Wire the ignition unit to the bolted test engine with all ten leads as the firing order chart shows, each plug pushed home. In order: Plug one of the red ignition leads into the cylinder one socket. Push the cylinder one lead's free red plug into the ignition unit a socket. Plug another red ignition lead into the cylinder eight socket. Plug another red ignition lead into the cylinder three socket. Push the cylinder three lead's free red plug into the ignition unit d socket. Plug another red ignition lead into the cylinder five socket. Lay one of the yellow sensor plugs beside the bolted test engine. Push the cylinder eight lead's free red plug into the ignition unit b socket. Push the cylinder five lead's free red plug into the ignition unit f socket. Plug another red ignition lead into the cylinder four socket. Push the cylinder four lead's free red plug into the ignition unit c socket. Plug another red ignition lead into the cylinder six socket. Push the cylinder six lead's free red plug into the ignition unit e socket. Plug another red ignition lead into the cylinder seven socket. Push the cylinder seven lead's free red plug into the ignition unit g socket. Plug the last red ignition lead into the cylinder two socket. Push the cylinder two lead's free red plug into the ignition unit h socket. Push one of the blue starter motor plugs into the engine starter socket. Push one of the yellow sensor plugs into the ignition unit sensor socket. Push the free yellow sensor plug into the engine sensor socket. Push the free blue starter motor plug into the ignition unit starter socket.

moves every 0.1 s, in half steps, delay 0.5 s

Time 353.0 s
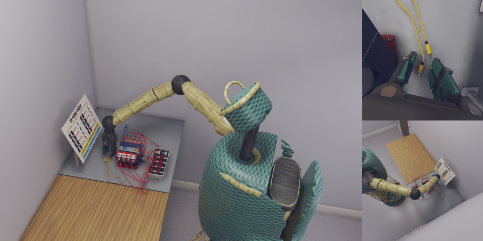C540 R418876600494599486409500540026e524759628

hold
hold
hold
R501500497500498500500
R501502497
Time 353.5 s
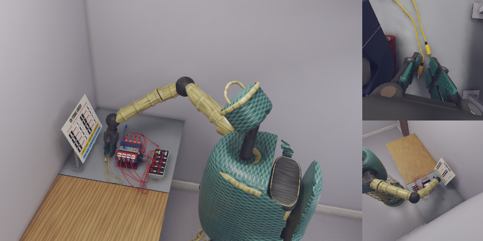C540 R418877601490597478408500540026e527762631

R499510498
R498518494
R498518494
R498514494
hold
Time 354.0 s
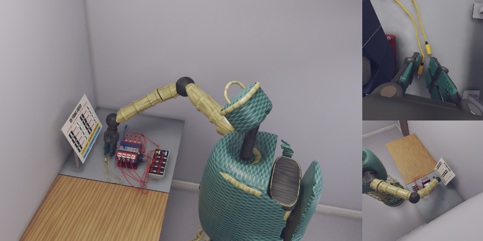C540 R418877601491597478408500539026e527762631

hold
R499504498500500500474
hold
hold
R500502500
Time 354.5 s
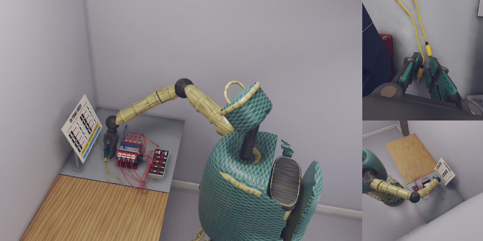C540 R417881600491597478408500539026e526765630

hold
hold
R500492500
R499482498
R496460491
